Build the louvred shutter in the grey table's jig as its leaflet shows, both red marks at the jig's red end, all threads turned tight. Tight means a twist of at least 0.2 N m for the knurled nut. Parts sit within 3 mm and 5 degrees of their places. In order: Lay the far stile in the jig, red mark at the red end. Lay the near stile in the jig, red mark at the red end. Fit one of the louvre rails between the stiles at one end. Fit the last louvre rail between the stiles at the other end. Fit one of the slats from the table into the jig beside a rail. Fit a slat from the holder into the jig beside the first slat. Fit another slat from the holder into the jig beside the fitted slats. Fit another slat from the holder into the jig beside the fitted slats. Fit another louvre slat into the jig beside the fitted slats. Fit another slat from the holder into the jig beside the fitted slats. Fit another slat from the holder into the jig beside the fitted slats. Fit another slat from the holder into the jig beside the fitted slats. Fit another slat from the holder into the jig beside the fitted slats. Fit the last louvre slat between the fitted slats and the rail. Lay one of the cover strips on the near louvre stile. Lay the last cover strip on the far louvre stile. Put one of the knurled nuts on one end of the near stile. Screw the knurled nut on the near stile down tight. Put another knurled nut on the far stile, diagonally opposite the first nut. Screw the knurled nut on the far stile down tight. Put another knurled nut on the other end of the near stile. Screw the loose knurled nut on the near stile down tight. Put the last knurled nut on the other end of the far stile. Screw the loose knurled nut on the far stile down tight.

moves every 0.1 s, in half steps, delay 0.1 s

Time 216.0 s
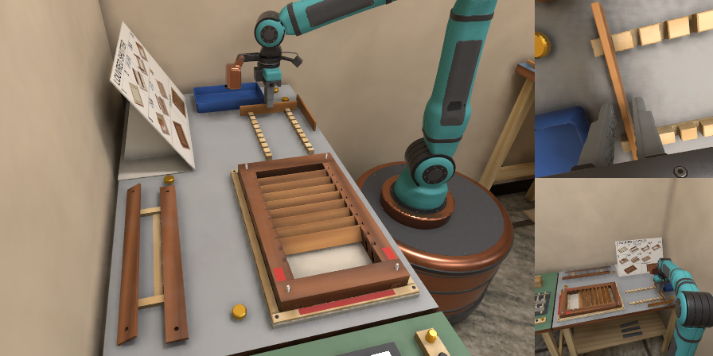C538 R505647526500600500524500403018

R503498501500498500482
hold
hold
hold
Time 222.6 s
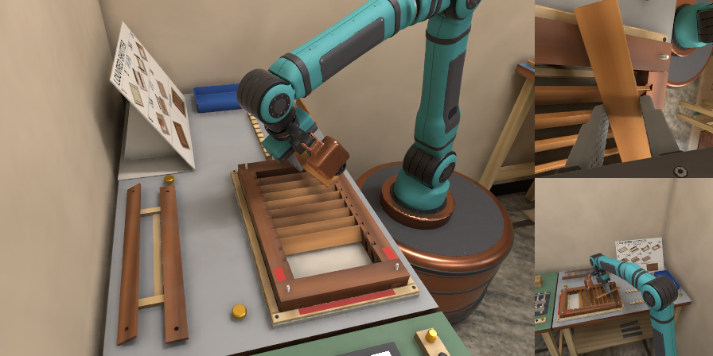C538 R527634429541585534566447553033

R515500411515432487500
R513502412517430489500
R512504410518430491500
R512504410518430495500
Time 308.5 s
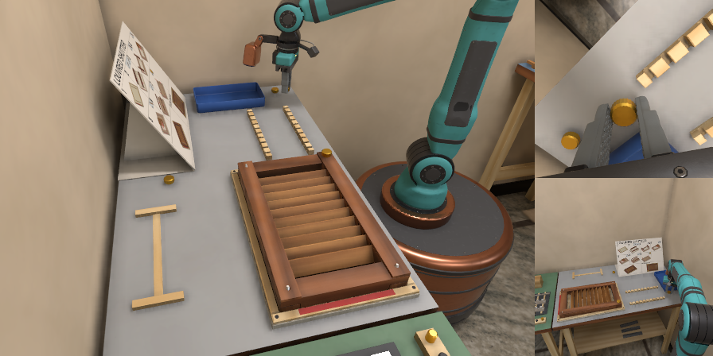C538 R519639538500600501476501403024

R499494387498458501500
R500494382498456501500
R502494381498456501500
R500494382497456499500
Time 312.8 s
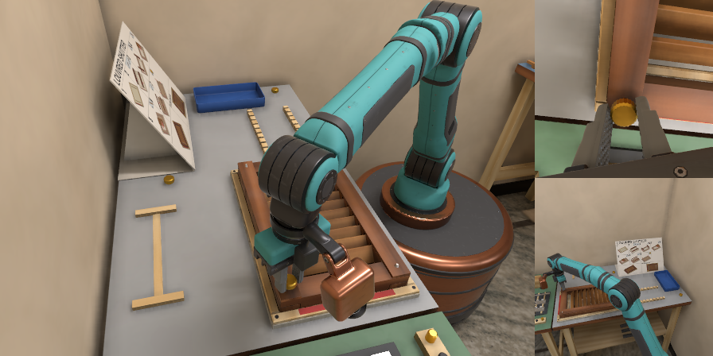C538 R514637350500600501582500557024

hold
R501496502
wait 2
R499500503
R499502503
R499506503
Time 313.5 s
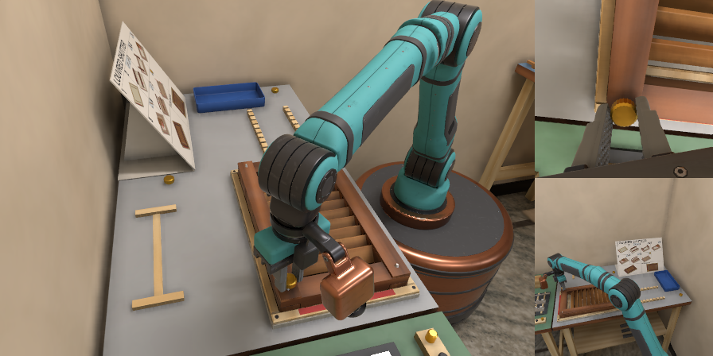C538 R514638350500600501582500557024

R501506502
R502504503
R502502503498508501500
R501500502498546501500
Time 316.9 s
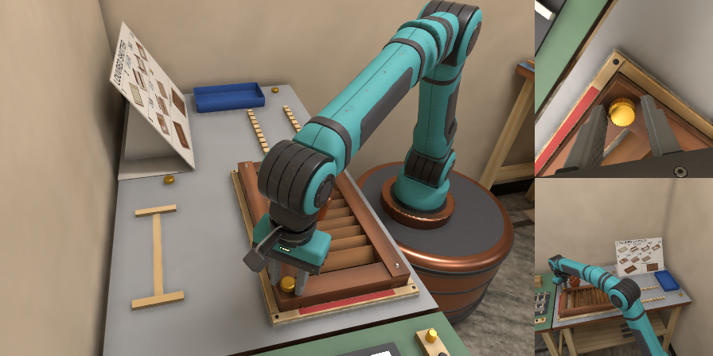C538 R513640350500600500410500543031

R504496502500492500500
R501496502500454500500
R501496502500412500500
R501496502500384500500
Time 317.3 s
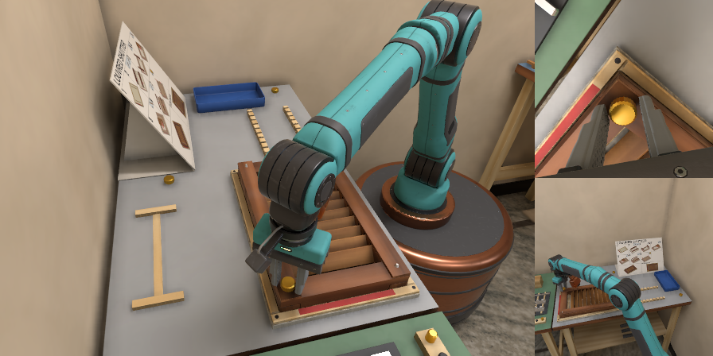C538 R514640350500600500406500534031

R502496503500376500500
R502496503500374500500
R501496502501374502500
R501496502499376503500
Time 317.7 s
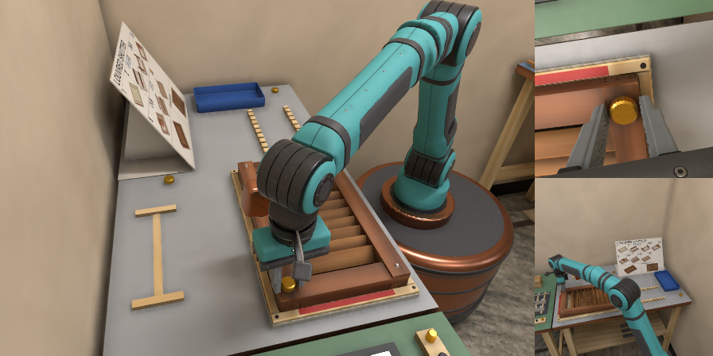C538 R514640350500600500409500458031

R503496501498376501500
R502496503500376500500
R501496502500376500500
R501496502500376500500
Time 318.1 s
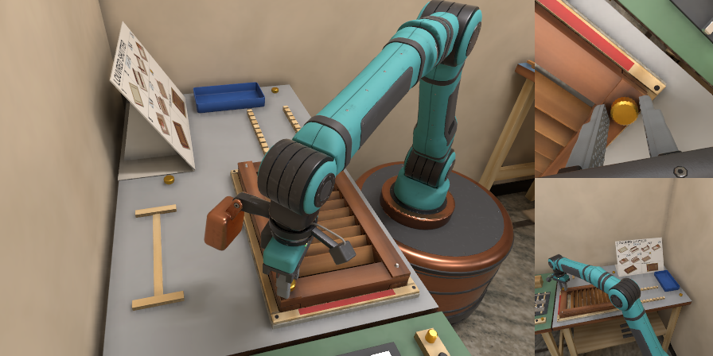C538 R514640350500600500469500405031

R501496502498376501500
R502496503498376501500
R502496503500376500500
R501496502500376500500
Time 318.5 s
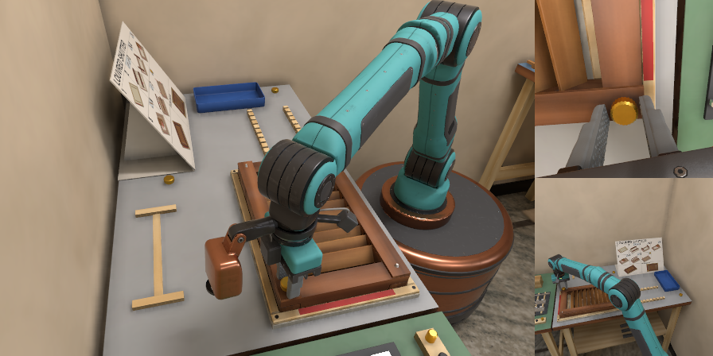C538 R514640350500600500548500412031

R501498502500376500500
R501498502499376498500
R502496503500376500500
R501496502500376500500
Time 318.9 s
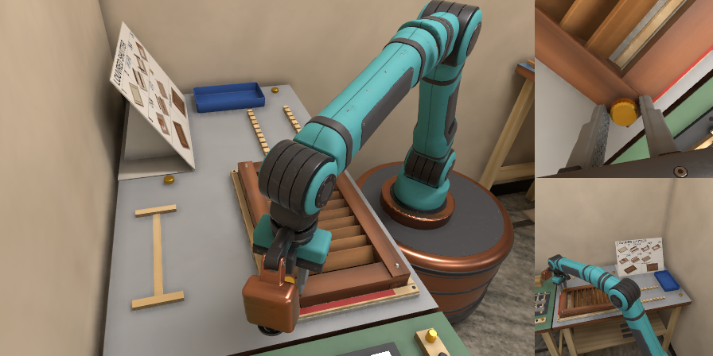C538 R514640350500600500597500475031

R501496502500374500500
R501496502500374500500
R501496502500376500500
R502496503500376500500
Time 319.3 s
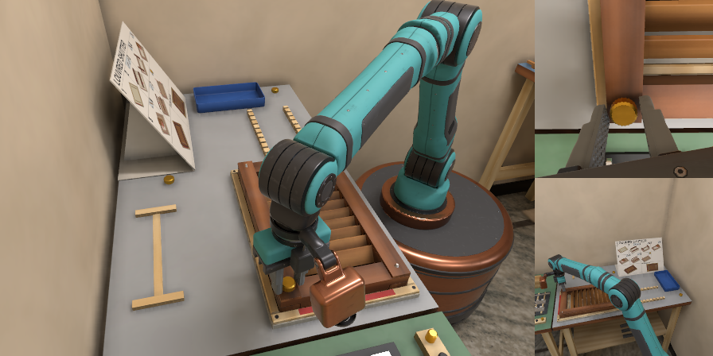C538 R514640350499600500584501554031

R501496502502376499500
R501498502502376499500
R501498502502376499500
R501498502500376500500
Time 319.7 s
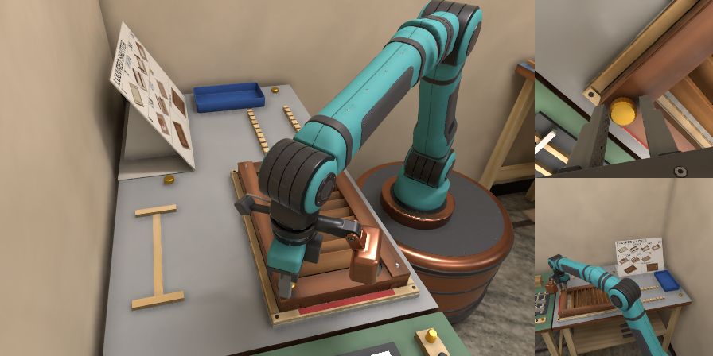C538 R514640350500600500519500598031

R501496502500376500500
R501496502500396500468
R502496503500438500500
hold
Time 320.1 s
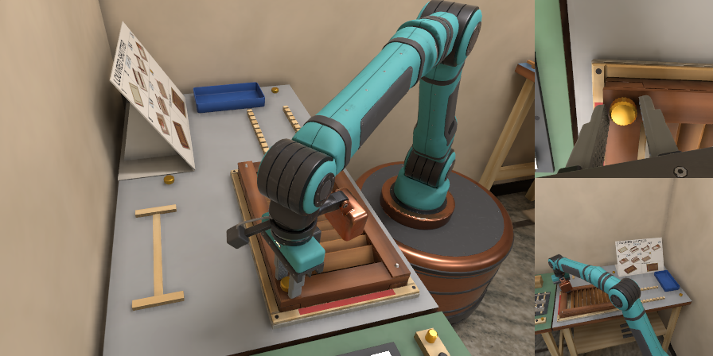C538 R514640350500600500444500583028

hold
R502496503501522502500
R502496503500564500500
R502496503500604500500
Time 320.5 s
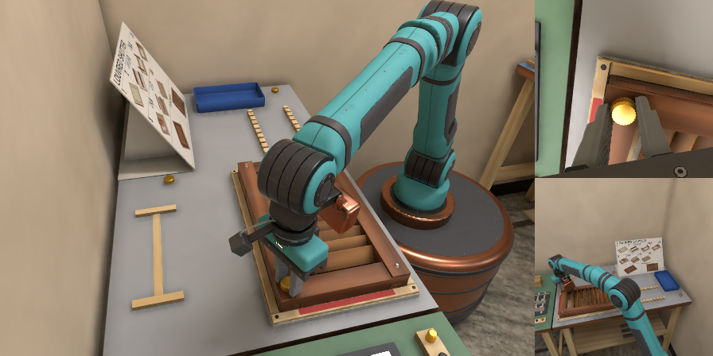C538 R514640350500600500438500579024

R501496504500622500500
R501496504500626500500
R501496504500626500500
R502496503500626500500
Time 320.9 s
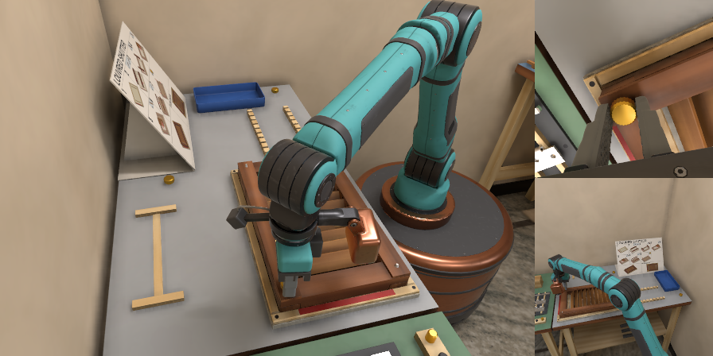C538 R514640350500600500505500600024

R502496503500626500500
R502496503500626500500
R501496504500628500500
R501496504500628500500
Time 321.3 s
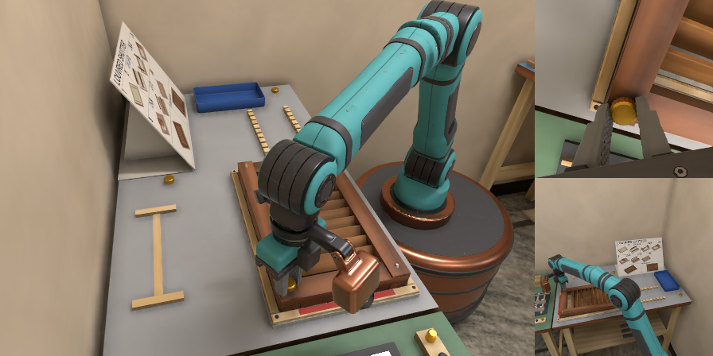C538 R514640350500600500576500565024

R501496504500628500500
R502496503500626500500
R502496503500626500500
R502496503500626500500
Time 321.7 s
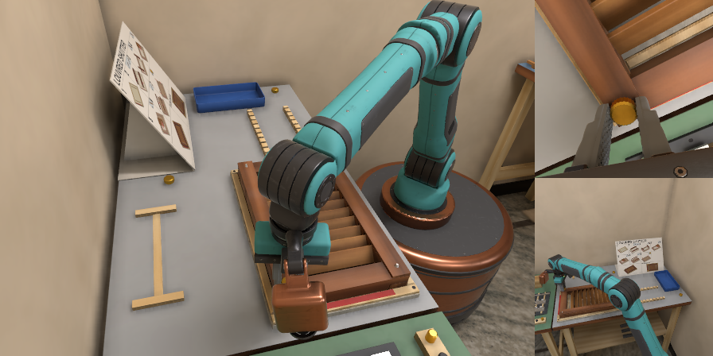C538 R514640350500600500599500488024

R501496504500626500500
R501496504498626501500
R501496504498628501500
R501496504500628500500
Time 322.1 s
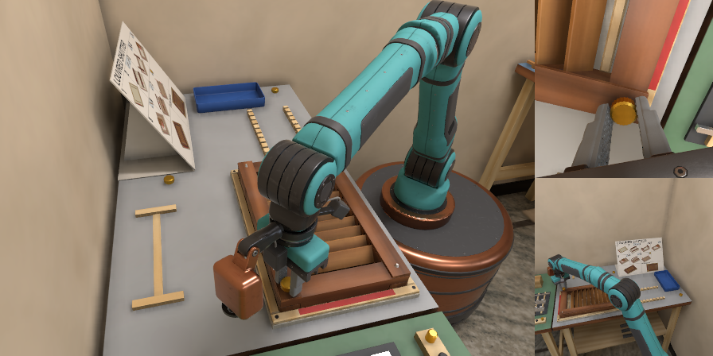C538 R514640350500600500560500420024

R502496503500626500500
R502496503500626500500
R502496503500626500500
R501498504500626500500
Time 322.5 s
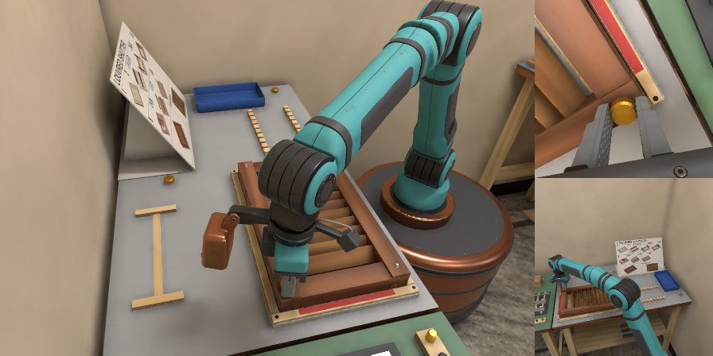C538 R514640350500600500482500402024

R501498504500626500500
R501498504500628500500
R501496504500628500500
R501496504500626500500
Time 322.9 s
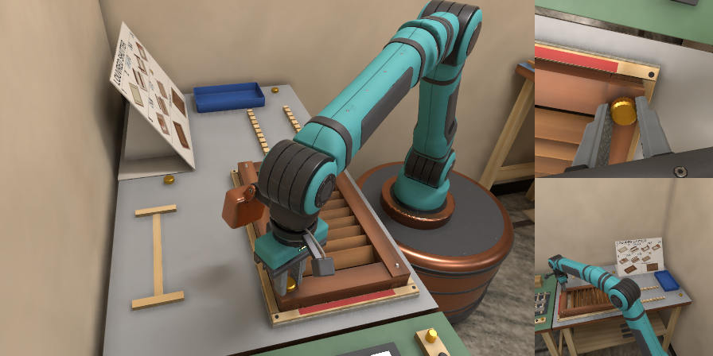C538 R514640350500600500416500446024

R501496504500626500500
R501496504500624500500
R501496504500590500500
R501496504500546500500
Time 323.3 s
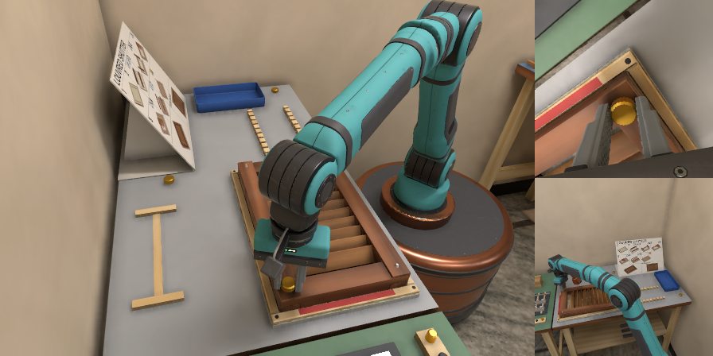C538 R514640350500600500403500524024

hold
R501496504500504500500
hold
R501496504500502500510
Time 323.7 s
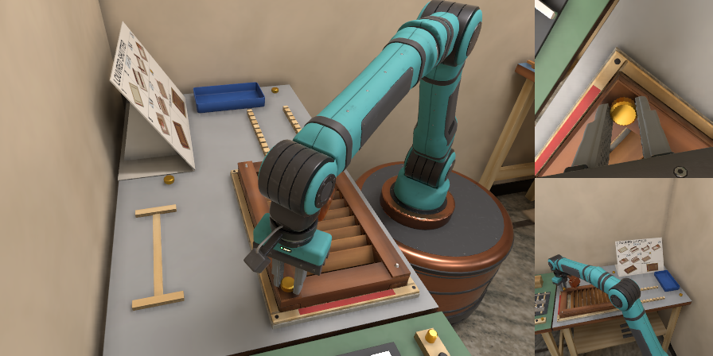C538 R514640350500600500409500542024

R501496504500500500507
hold
R503498501
R503498501500498500500
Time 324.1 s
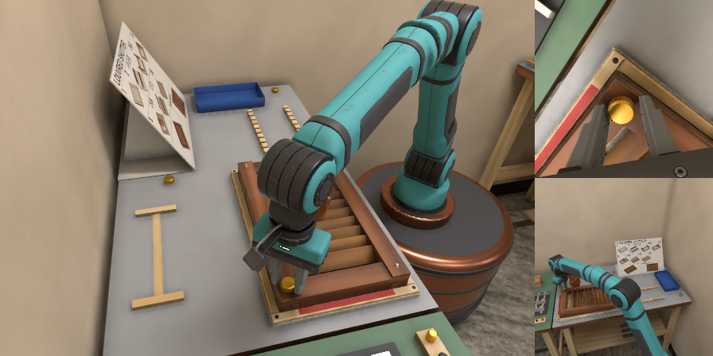C538 R514640351500600500409500542031

R501498502500464500500
R501496502500420500500
R501496502500388500500
R501496502500378500500
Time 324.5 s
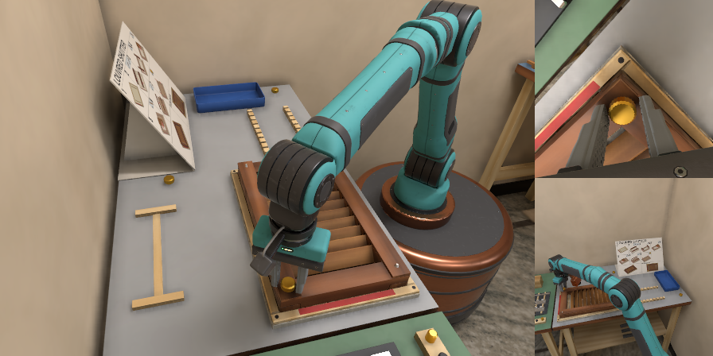C538 R514640350500600500402500521031

R501496502500376500500
R501496502498376501500
R501496502498374501500
R502496503498376501500
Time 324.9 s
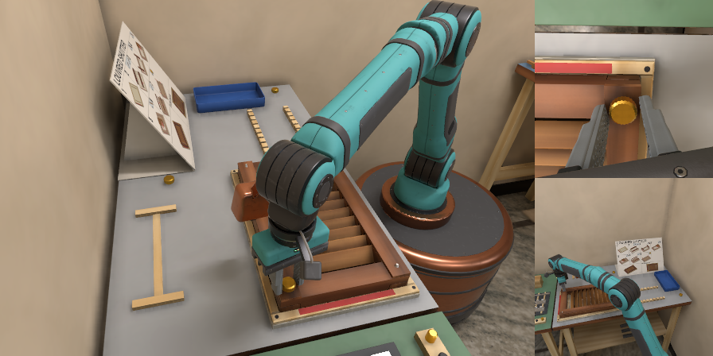C538 R514640350501600500417500444031

R502496503501376502500
R502498503501376502500
R503498501498374501500
R501498502498376501500
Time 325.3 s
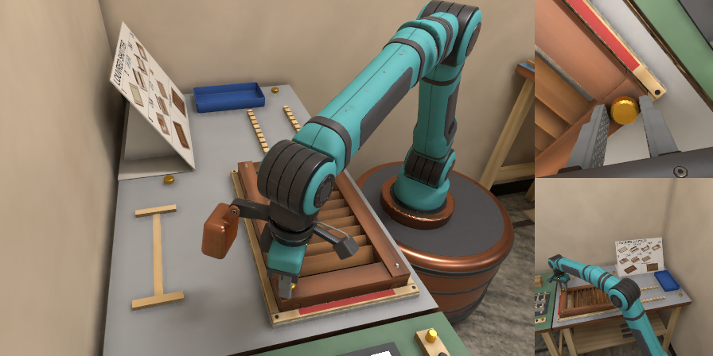C538 R514640350500600501484501401031

R501496502500376500500
R501496502500376500500
R501496502500376500500
R502496503499376498500
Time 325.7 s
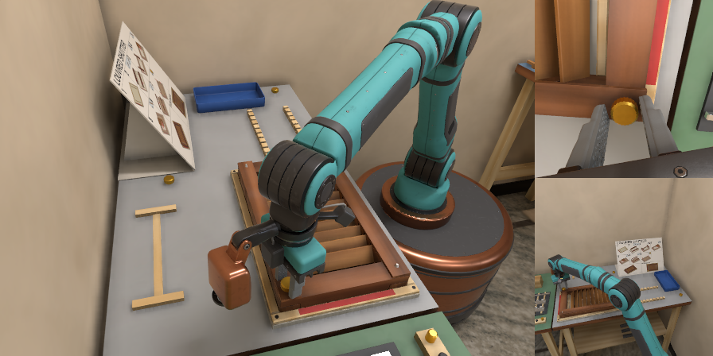C538 R514640350500600500561501421031

R502496503499376498500
R501496502500376500500
R501496502500376500500
R501496502500376500500
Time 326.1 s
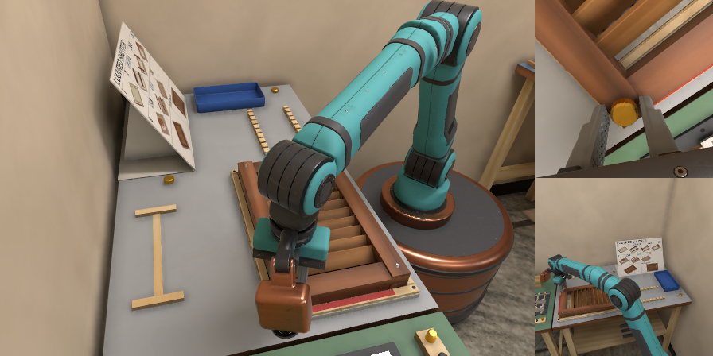C538 R514640350500600500600500490031

R501496502500374500500
R501496502500374500500
R501496502500376500500
R501498502502376499500
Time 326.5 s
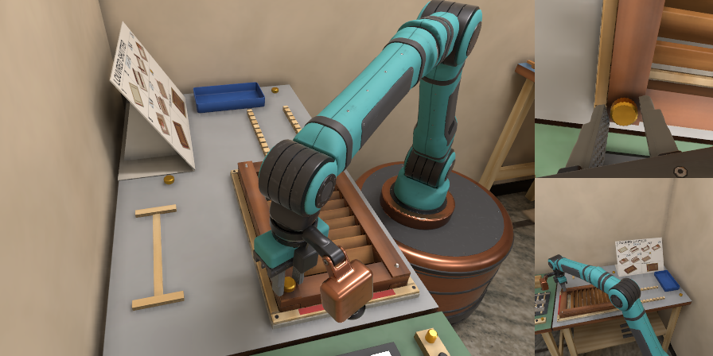C538 R514640350499600500575501566031

R501498502502376499500
R501496502500376500500
R502496503500376500500
R502496503500376500500
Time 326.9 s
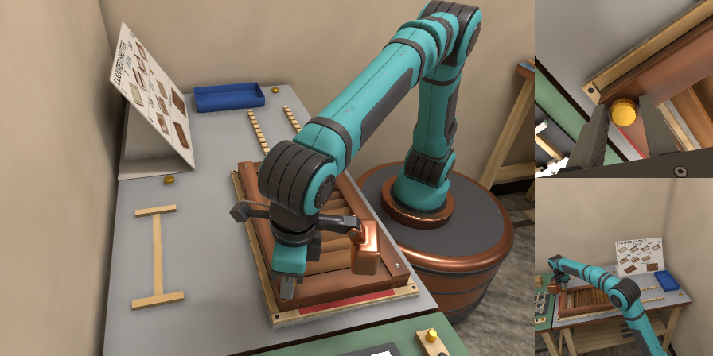C538 R514640350500600500503500600031

R501498502502388499468
R501496502500430500500
hold
R501496504501494502500
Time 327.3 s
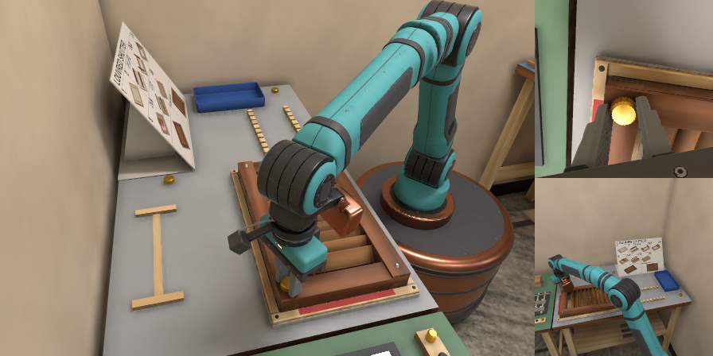C538 R514640350500600500438500579025

R501496502501514502500
R501496502500556500500
R501496502500596500500
R501496504500618500500
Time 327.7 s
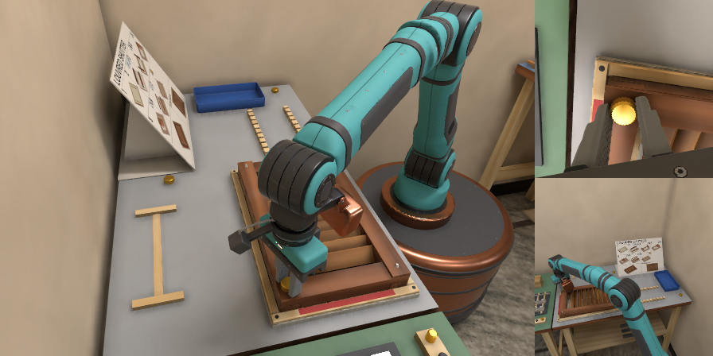C538 R514640350500600500446500584025

R501496504500624500500
R501496504500626500500
R501496504500626500500
R501496504500626500500
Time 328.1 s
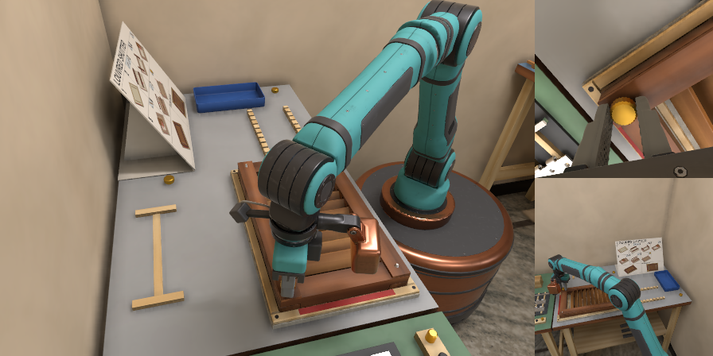C538 R514640350500600500522500598025

R502496503500626500500
R502496503500626500500
R502496503500626500500
R501496504500626500500
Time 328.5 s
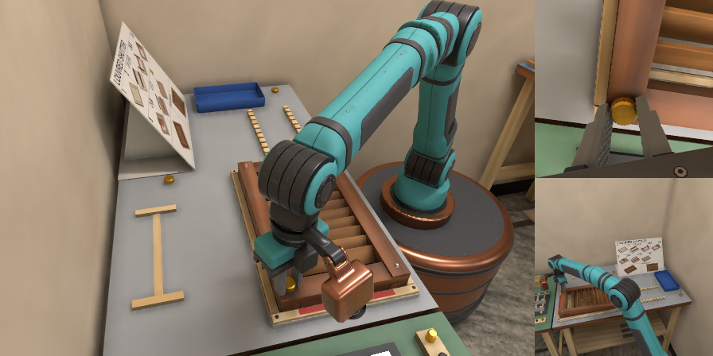C538 R514640350500600500586500551025

R501496504500626500500
R501496504500626500500
R501496504500626500500
R501496504500626500500
